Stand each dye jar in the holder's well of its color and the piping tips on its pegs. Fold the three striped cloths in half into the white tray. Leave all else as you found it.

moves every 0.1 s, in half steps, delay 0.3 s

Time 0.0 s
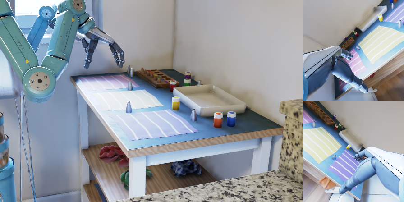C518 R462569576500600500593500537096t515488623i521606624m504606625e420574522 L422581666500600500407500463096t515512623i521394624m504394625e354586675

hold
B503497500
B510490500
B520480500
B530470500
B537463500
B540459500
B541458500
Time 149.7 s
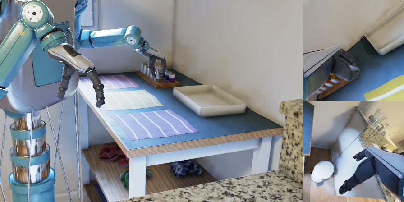C518 R458569479500600500591500459096t515488623i521606624m504606625e390574471 L514603684509600504412510453017t516470624i521439625m504438626e416561684

L505516525
L502514508t500492498i499504499m500504499
L500510500
L500504500
hold
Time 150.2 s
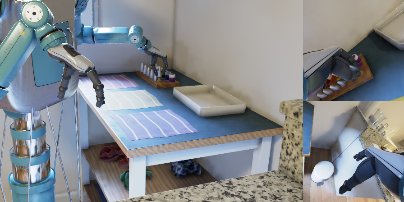C518 R458569479500600500591500459096t515488623i521606624m504606625e390574471 L516605696509599505413510453017t516471624i521439625m504438626e417559686

hold
hold
L500504500
L498508499
L498512499
L498512499
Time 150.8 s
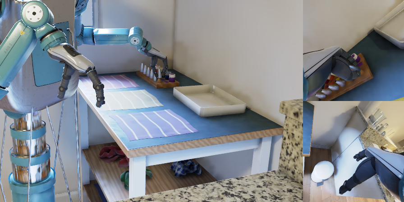C518 R458569479500600500591500459096t515488623i521606624m504606625e390574471 L516606696509599505413510453017t515471624i521439625m504438626e417559685

L498514499
L500514500
L500512500
L500512500
L500512500
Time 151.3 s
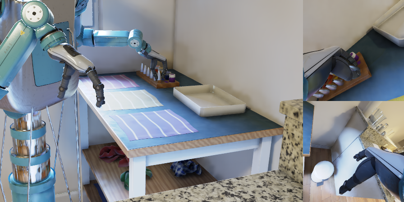C518 R458569479500600500591500459096t515488623i521606624m504606625e390574471 L516610696509599505413510453017t515471624i521439625m504438626e417560684

L500510500
hold
L500502500t499493498
hold
hold
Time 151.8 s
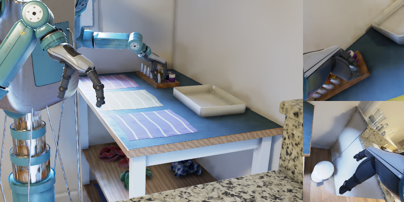C518 R458569479500600500591500459096t515488623i521606624m504606625e390574471 L516612696509599505413510453017t515471624i521439625m504438626e417561684

Lt500496499i500502499m500502499
Lt501500500i500499500m500500501
Lt501501500m500499500
Lt500501500i500498500m500498500
Lt500502500i500498500m500498499
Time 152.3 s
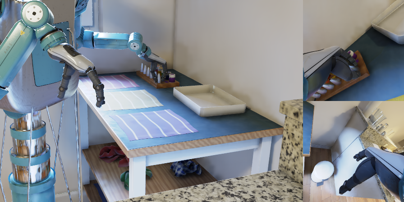C518 R458569479500600500591500459096t515488623i521606624m504606625e390574471 L516612696509599505413510453019t515472624i521439625m504438626e417562684

Lt500503500i500497500m500497500
Lt500507500i500491500m500491499
Lt500505500i500492500
Lm501495499
hold
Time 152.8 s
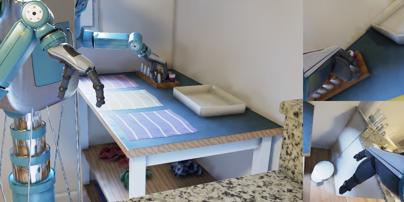C518 R458569479500600500591500459096t515488623i521606624m504606625e390574471 L516612696509599505413510453027t515476624i521434625m503433626e417562684

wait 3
L500494500
L500484500
L500470500
L501460498
L501452496
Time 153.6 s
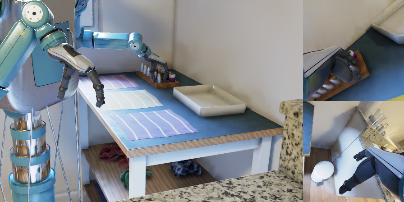C518 R458569479500600500591500459096t515488623i521606624m504606625e390574471 L516612696509599505413510452036t515479624i521428625m504428625e417561684

L499450487e502480516
L500466461499502502500
L500486432t500501500i500499500m500499500
L499498415499502502500
L498500410499502502500t500502500i500498500m500498500
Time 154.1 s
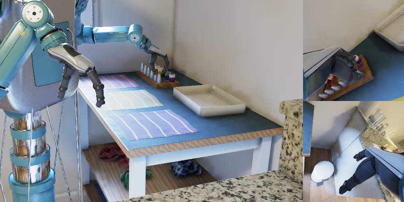C518 R458569479500600500591500459096t515488623i521606624m504606625e390574471 L516600694509599505413510453036t515479624i521428625m504428625e417557687

L498502407499502502500
L498502407498502503500t500502500i500498500m500498500e528518487
L499502408498502503500e534518489
L496502408501504503500
L494504409499504502500t500501500i500499500m500499500
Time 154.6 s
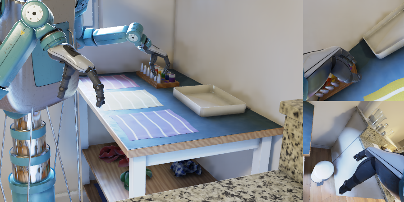C518 R458569479500600500591500459096t515488623i521606624m504606625e390574471 L515600671508600504412509454039t515480624i521426625m504426625e421563683

L492504408498502503500t500502500i500499500m500499500
L489506408498502503500i500499500
L486506409498504503500i500498500m500499500
L484508410498504503500m500499500
L481508410498504503500t500501500m500498500e532530456
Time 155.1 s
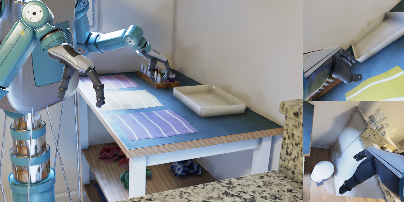C518 R458569479500600500591500459096t515488623i521606624m504606625e390574471 L513601647506600503410506456043t515482624i521424625m504424625e431571676

L478510411498504503500e528528454
L475510411498504503500t500502500i500499500
L471510413498504503500
L469512414498506503500i500499500m500499500
L467514420498506503500i500499500
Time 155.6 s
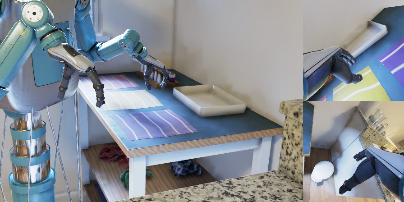C518 R458569479500600500591500459096t515488623i521606624m504606625e390574471 L508603623504600502409504459046t515483624i521423625m504422625e438579664

L470512427498504503500t501501500i500499500
L475510440e506516458
L479508452499502502500
L487506469
L491502482499502502500
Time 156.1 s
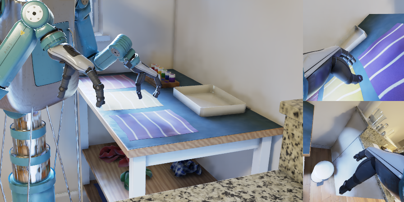C518 R458569479500600500591500459096t515488623i521606624m504606625e390574471 L500606602501600500407501462049t515485624i521421625m504421625e440585650

L496502492
hold
hold
hold
hold
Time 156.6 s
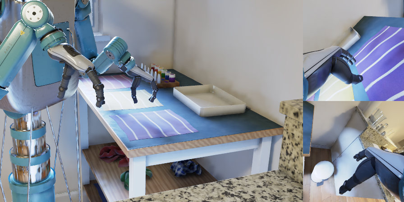C518 R458569479500600500591500459096t515488623i521606624m504606625e390574471 L497607596500600500407500463049t515485624i521421625m504421625e440586646

L501500498 B500500501
L501500496 B500500503
L502500494500502500500 B500500504
L501500491 B500500505
L502500489500504500500 B500500506
L502500487 B500500508
L502500487500504500500 B500500509
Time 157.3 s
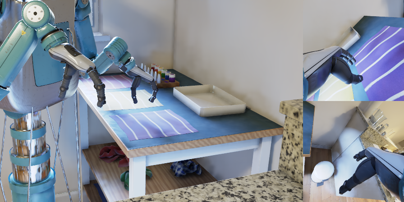C518 R459569480500600500592500460096t515488623i521606624m504606625e392574471 L497607596500600500407500463049t515485624i521421625m504421625e440587646

L503500485500504500500 B500500510
L504500484500506500500 B500500511
L504500481500506500500 B500500513
L504500478500506500500 B500500514
L503500477500506500500 B500500515
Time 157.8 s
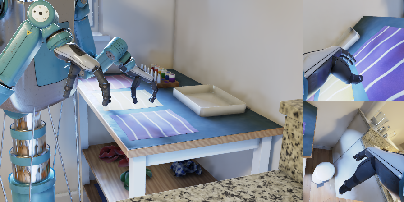C518 R462569482500600500593500463096t515488623i521606624m504606625e395574471 L497607596500600500407500463049t515485624i521421625m504421625e439587645

L504500475500506500500 B500500515
L504500475500506500500 B500500516
L504500473500508500500 B500500518
L504500470500508500500 B500500519
L505500470500508500500 B500500519
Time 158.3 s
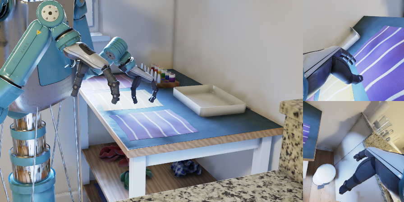C518 R467569486500600500595500468096t515488623i521606624m504606625e401574471 L497607596500600500407500464049t515485624i521421625m504421625e437587644

L505498470500508500500 B500500520
L506500467499510501500 B500500521
L506500467500510500500 B500500521
L505500466500510500500e517498486 B500500522
L504500465500510500500 B500500523
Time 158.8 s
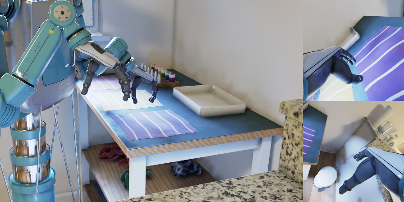C518 R474569492500600500597500476096t515488623i521606624m504606625e410574472 L497607596500600500407500463049t515485624i521421625m504421625e435588642

L506500463500510500500 B500500523
L507500463499510499500 B500500523
L506500462499510499500 B500500524
L506500464498510501500 B500500524
L506500464498510501500 B500500524
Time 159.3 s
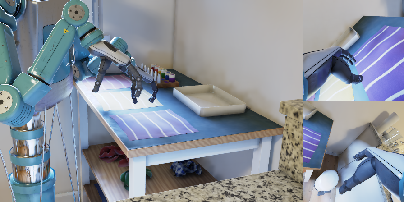C518 R481569499500600500599500484096t515488623i521606624m504606625e418574474 L497607596500600501407500464049t515485624i521421625m504421625e433587641

L507500461500510500500 B500500525
L505500461500510500500 B500500525
L506498461500510500500 B500500525
L505500462500510500500 B500500524
L506500462500510500500 B500500524
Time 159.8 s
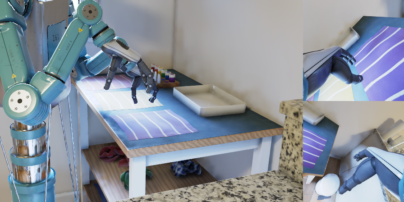C518 R487569507500600500600500492096t515488623i521606624m504606625e426574476 L498607596500600500407500464049t515485624i521421625m504421625e431587639

L506500462500510500500e516494487 B500500524
L505500464499510498500 B500500524
L506500464499510498500 B500500524
L507500464500510500500 B500500523
L507500467500510500500 B500500522
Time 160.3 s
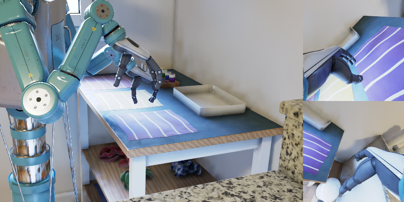C518 R494569517500600500600500503096t515488623i521606624m504606625e437574481 L498607596500600500407500463049t515485624i521421625m504421625e429586638

L505500466498510501500 B500500522
L505500466498510501500 B500500522
L505500469500508500500 B500500521
L505500469500508500500 B500500520
L504500470500508500500 B500500519
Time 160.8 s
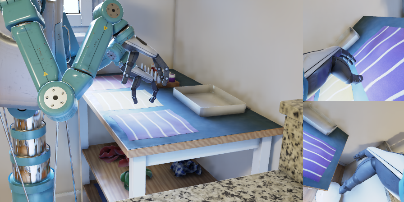C518 R499569526500600500599500511096t515488623i521606624m504606625e445574485 L497607596500600500407500464049t515485624i521421625m504421625e426585636

L504500470500508500500 B500500518
L504500472500508500500 B500500518
L505500474500508500500 B500500517
L504498477499506498500 B500500516
L504500477499506498500 B500500514
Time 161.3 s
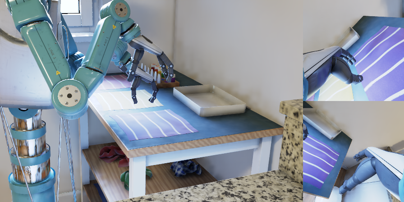C518 R502569534500600500598500518096t515488623i521606624m504606625e451574488 L497607596500600500407500464049t515485624i521421625m504421625e425584634

L503500480500506500500 B500500513
L504500482500506500500 B500500512
L503500482500504500500 B500500512
L501500485500504500500 B500500510
L502500487500504500500 B500500509
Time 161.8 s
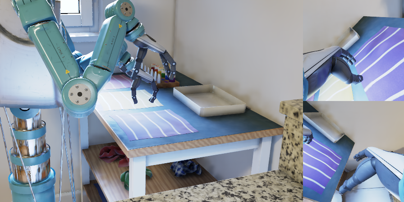C518 R504569541500600500597500524096t515488623i521606624m504606625e456574492 L498607596500600500407500464049t515485624i521421625m504421625e423583633

L502500487 B500500508
L501500489500502500500 B500500506
L502500491500502500500 B500500505
B500500504
L501500498498502501500
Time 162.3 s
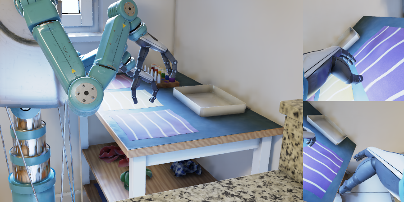C518 R506569545500600500596500528096t515488623i521606624m504606625e459574495 L497607596500600500407500464049t515485624i521421625m504421625e422582632

hold
hold
hold
R500502500 L500498500
R500510500e501508498 Le504508499
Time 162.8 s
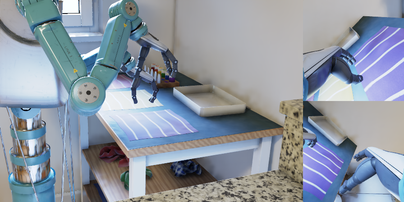C518 R506569546500600500596500529096t515488623i521606624m504606625e460574495 L498607596500600500407500464049t515485624i521421625m504421625e421582632

R500518500e503516497 Le508516498
R500524500e505524496 Le510522497
R502528499e507528496 Le513526496
R502536499e508534498 L500498500e517532495
R502544501499500502500e508540500 Le519534495
R504550501499500504500e507544502 Le521534494
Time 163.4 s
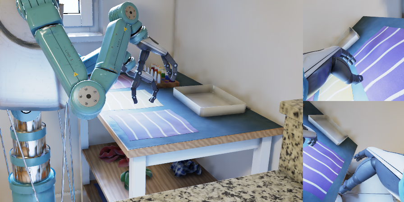C518 R506573546500600500596500529096t515488623i521606624m504606625e460578494 L498607596500600499407500464049t515485624i521421625m504421625e423586632

R504552501499500504500e504544501 Le523534494
R504552501499500504500e504544501 Le523534492
R505550503e504542501 Le523532492
R504546501499500502500e505538503 L500500500e521528492
R504538501499500502500e504532501 Le517524495
